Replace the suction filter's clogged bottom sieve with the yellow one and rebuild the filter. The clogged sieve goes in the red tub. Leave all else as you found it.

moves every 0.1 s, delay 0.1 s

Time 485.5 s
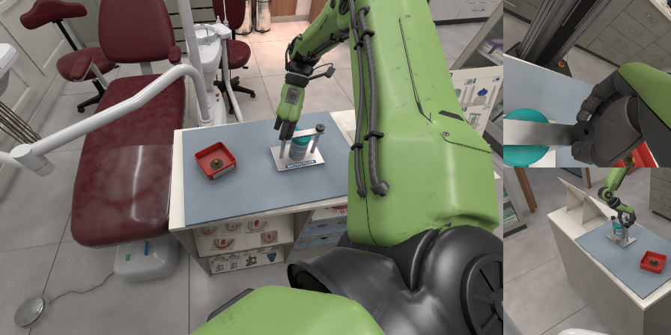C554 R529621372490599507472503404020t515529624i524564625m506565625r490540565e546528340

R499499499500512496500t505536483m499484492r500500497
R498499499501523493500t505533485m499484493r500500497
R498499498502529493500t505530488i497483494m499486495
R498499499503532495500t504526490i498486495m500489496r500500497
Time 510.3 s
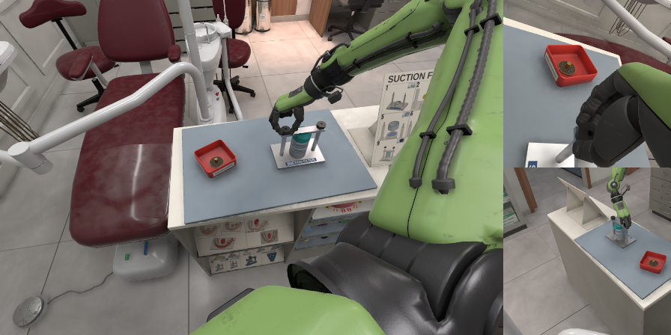C554 R528620372500599488402503522019t515530624i523560624m508567626r490543557e576523329

Rt502514496i499496499m499490497
R501500502500500500500t501505499i500499500m500497499
R501498502501498500500t500499500i500501500m501501500
R500497500506486499500t500498500i500502500m500502500
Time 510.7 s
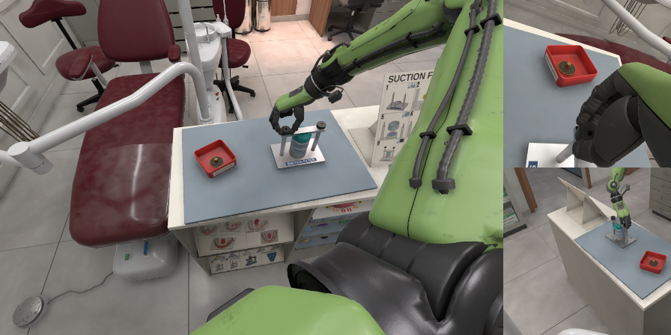C554 R528619372500599487402503522020t515529624i523561624m508567626r489543556e576523328

R500497499510473497500t500497500i500503500m500504500
R500497498512465497500t500496500i500503500m500505500
R499498497511460497500t500495500i500507500r501498504
R500498498508460498500i500507500m499502499r501497506
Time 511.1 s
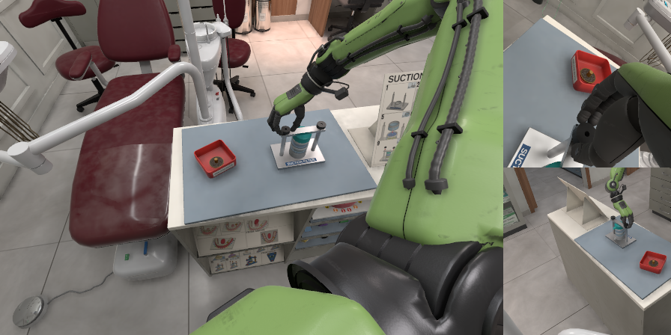C554 R528618372505600505404506472030t515524624i523566625m508572626r489543556e569521331

R500498499504463498500m499500499r501498507
R500499499501466498500i500502501r500499506
R500501500499467498500r500500504
R501502501498468500500r500500503
